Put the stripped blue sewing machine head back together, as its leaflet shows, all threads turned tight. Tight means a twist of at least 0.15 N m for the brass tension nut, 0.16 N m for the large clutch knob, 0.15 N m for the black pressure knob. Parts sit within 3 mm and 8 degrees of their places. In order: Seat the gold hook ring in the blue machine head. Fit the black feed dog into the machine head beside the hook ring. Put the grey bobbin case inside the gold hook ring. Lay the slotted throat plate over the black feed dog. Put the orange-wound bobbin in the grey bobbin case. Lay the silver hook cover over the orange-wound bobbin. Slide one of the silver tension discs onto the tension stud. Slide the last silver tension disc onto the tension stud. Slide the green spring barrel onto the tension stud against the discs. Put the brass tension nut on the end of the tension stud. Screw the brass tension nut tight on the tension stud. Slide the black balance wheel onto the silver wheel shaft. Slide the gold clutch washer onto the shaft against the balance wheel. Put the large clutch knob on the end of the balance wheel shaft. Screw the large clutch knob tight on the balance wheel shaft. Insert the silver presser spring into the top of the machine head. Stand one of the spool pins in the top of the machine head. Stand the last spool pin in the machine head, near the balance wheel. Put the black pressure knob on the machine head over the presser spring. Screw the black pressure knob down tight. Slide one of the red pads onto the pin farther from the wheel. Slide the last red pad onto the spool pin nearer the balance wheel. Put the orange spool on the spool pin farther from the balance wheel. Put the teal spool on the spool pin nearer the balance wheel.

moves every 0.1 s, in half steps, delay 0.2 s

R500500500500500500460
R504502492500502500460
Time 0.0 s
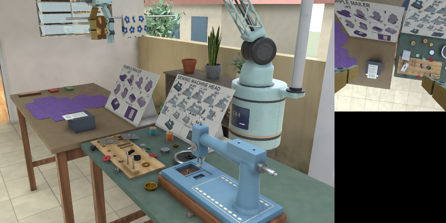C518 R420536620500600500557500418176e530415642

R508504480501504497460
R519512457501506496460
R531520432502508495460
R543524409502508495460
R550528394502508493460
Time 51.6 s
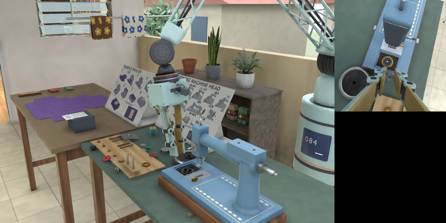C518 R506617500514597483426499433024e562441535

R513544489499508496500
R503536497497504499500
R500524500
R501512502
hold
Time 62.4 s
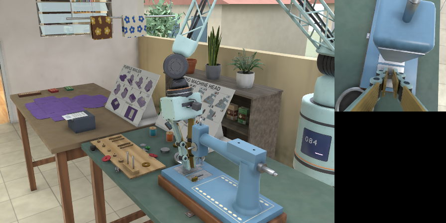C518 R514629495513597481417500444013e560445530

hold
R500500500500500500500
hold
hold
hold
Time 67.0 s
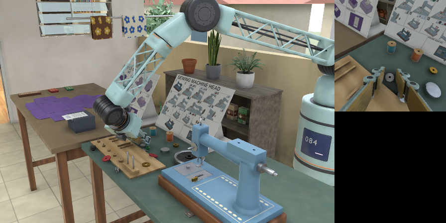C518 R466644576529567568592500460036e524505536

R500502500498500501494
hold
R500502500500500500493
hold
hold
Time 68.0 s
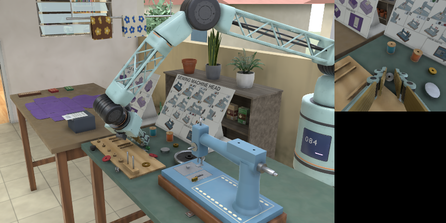C518 R466642576529567568592500460021e524504536

hold
hold
R498498501500506500516
R498492501500514500500
R497488503500522500500
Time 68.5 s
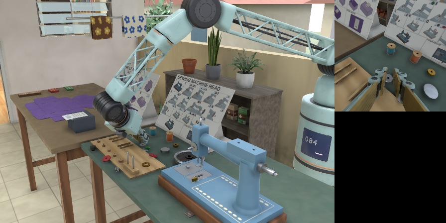C518 R466641576529567568592500460021e525502536

R496488508499526498500
R496494506499522498500
R499502503501516497500
R500504500
R499502503502502499500
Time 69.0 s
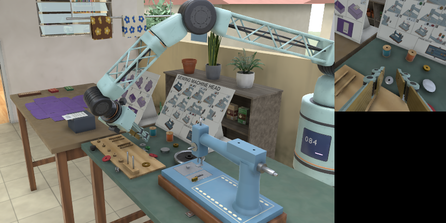C518 R465638577542568561583500444037e522507541

R501500502
hold
hold
hold
R500512500
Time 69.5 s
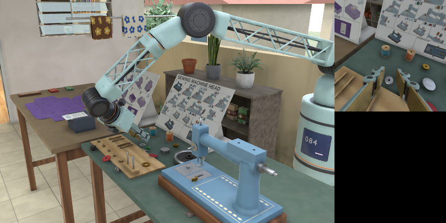C518 R465639577543567560581500442037e521510542

R500522500
R500526500
R500522500
R500512500
hold
R500502500
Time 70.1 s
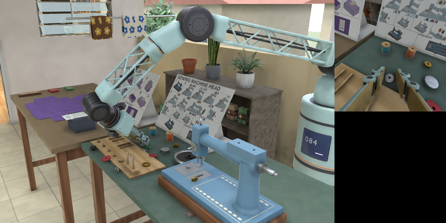C518 R465643577543567560581500442037e520514542

hold
R500502500500500500490
R500502500500500500490
R500502500500500500490
R500502500498500501492
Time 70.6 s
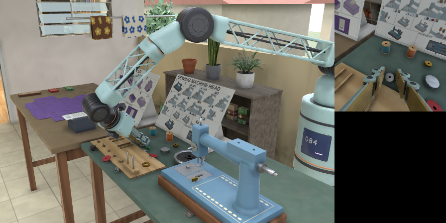C518 R465644577543567561581500442035e520514542

hold
hold
R500502500500500500493
hold
R501500502
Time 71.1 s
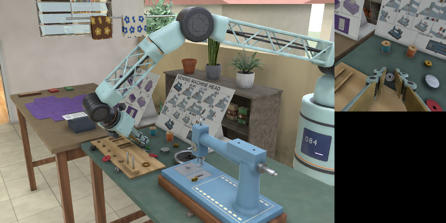C518 R465644577543567560581500442026e520514542

R501496502
R500490500
R500486500
R500486500500500500490
R500490500
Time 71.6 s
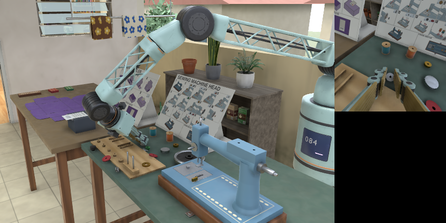C518 R465642577543567560581500442021e520513542

hold
R500500500
R500500500500500500516
R502498499500496500500
R502494499500490500500
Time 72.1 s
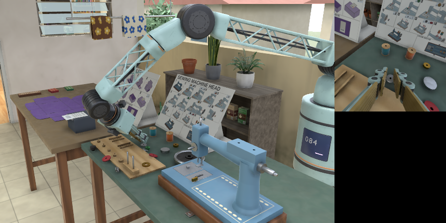C518 R465641577543567560581500442020e521511542

R504490499500484500500
R508486499500478500500
R506488498500480500500
R505498496500486500500
hold
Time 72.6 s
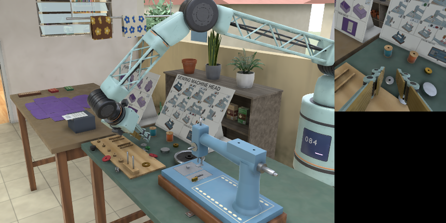C518 R466639577537567565587500451037e523505539

R501500502500498500500
hold
R500500500
hold
R500510500
R500520500
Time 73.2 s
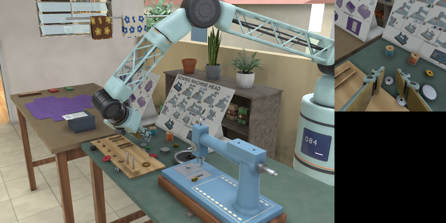C518 R467639577532567567590500457037e524502538

R500526500
R500522500
R500514500
hold
R500502500
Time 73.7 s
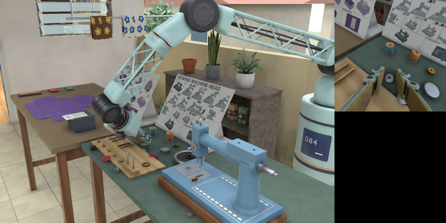C518 R467643576532567567590500457037e523505537

hold
R500502500500500500490
R500502500500500500490
R500502500498500501490
R500502500498500501489
hold
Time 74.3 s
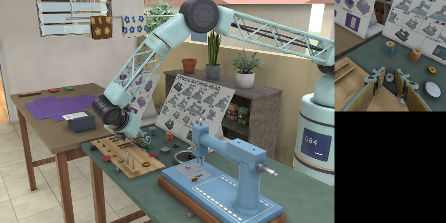C518 R467644576532567567590500457028e523506537

hold
hold
R501498502500500500495
R501492502
R500486500
R500486500
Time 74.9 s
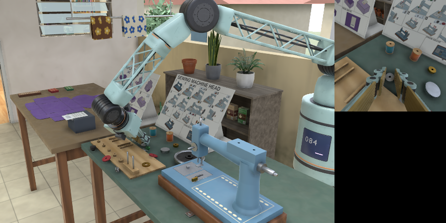C518 R467644576532567567590500457026e523505537

R500488500
hold
hold
R500500500500500500515
R502494499
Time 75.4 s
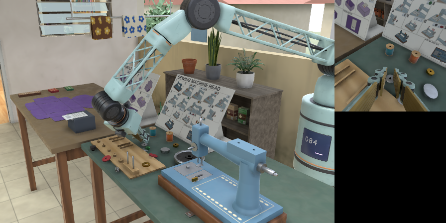C518 R467641576532567567590500457021e524503538

R503488501
R504488501
hold
hold
hold
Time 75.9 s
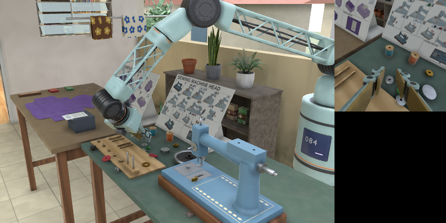C518 R467639577532567567590500457036e525501538

R501512502
R501522502502500499500
R501526502
R500522500
R500512500
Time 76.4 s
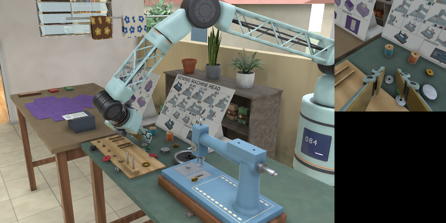C518 R468641577532567567590500457036e524503538

hold
hold
R502502499500500500490
R502502499500500500490
R500502500498500501490
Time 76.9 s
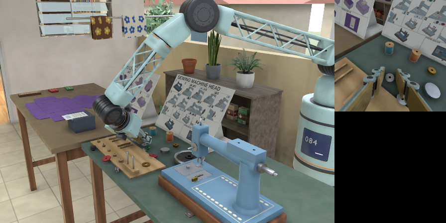C518 R468644577532567567590500457036e523505537

R500502500498500501492
hold
hold
R500498500500500500494
R500492500
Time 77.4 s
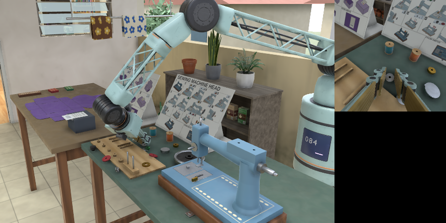C518 R468644577532567567590500457027e523505537

R500486500
R500484500
R500488500
hold
R500498500
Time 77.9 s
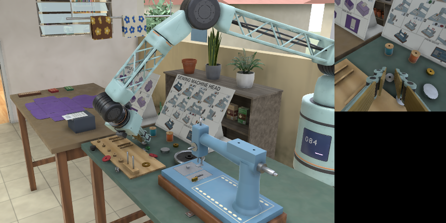C518 R468642577532567567590500457026e524503537

hold
hold
R500488500
R499472498499498496500
R502450487493488486500
R504440469489476474500
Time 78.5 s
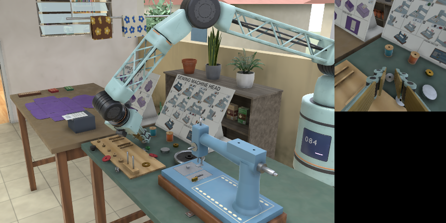C518 R468639577532567567590500457026e524502538

R507434440486466465500
R511440416483462457500
R513448396482460455500
R516456388482460455500
R519464383482462455500
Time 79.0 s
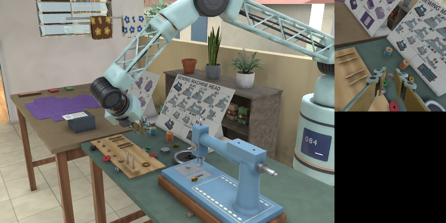C518 R469625565532567567595474481026e530492531

R518470382481464458500
R518472382481466458500
R523474382482466460500
R524480380482464460500
R524482380482464460500
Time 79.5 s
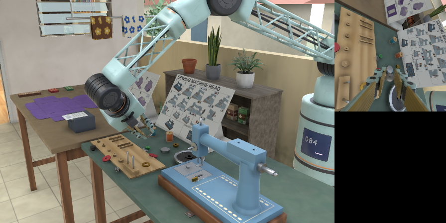C518 R474614532532566568574438525026e536491513

R526484379481464458500
R529484382481464458500
R531486383481464458500
R534486384480462456500
R537490388480462454500
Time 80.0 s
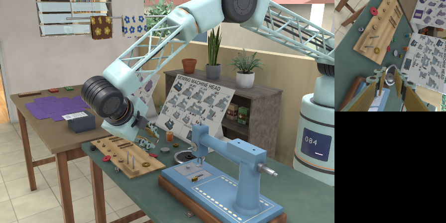C518 R480609503533566568538425554026e543495495

R542490394480462454500
R548492407480462454500
R550494425480462456500
R551496453482466462500
R549498477484474467500
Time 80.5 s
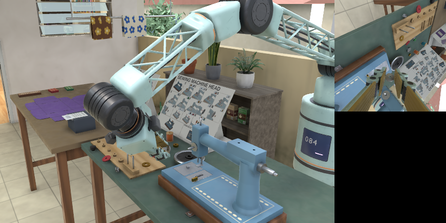C518 R491606475534565568484432572026e550502479

R542500500488482477500
R534500512490490484500
R527498516
R520500514
R511500507
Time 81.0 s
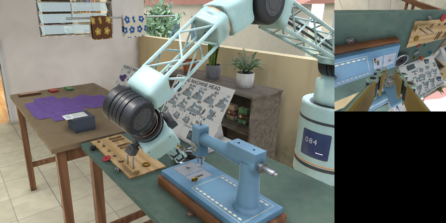C518 R503605470534564569451450571026e556496475

hold
hold
hold
R503500503
R506502504
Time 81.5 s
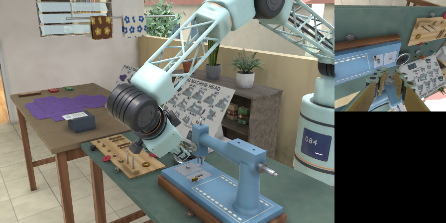C518 R505605471535564568451450572026e557492476

R509500507
R509500507
R506498506
R503500501
hold
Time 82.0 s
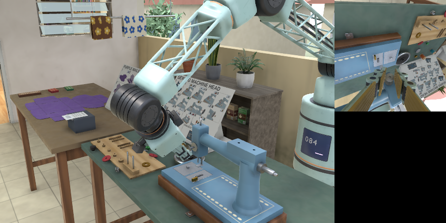C518 R507605473535564568451450572026e557490477

hold
R505500502
R511500507
R514500510
R517500511
